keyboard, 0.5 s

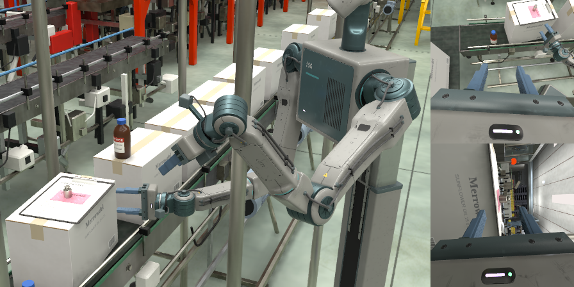R -284 897 1642, -100 1 7, -1 -100 0, 60. L -81 548 1178, -59 71 37, 53 0 85, 51. Camera 1178, 1 39 92, 100 -3 0

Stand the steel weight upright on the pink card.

R> d1
